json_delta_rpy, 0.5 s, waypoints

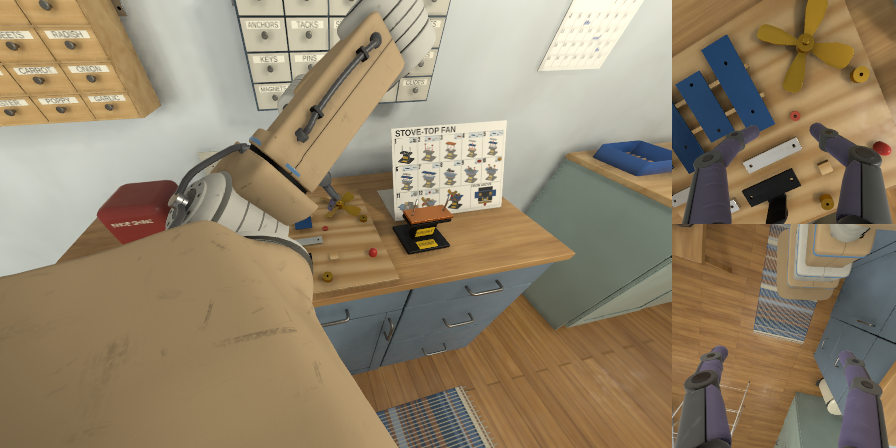R 295 -181 255, 0 0 -100, 0 100 0, 126, tips 0 -74 146, 0 74 147. L 232 592 108, 11 17 -98, 77 -63 -3, 59, tips 0 38 146, 0 -37 147. Base. Head 65 42. Camera 54 77 520, 31 67 -67, 91 -42 0

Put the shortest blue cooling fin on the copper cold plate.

{"right": {"position": {"x": -0.1, "y": 0.4, "z": 0.1}, "index": {"index_x": 0.0, "index_y": -0.1, "index_z": 0.0}}, "left": {"position": {"x": -107.3, "y": 101.7, "z": -32.6}, "rotation": {"roll": 1.8, "pitch": -3.2, "yaw": 25.2}, "grip": 0.45, "thumb": {"thumb_x": 0.0, "thumb_y": -0.6, "thumb_z": 0.0}, "index": {"index_x": 0.0, "index_y": 0.6, "index_z": 0.0}}, "base": {"forward": 0.0, "left": 0.1, "turn_left": 0.0}}
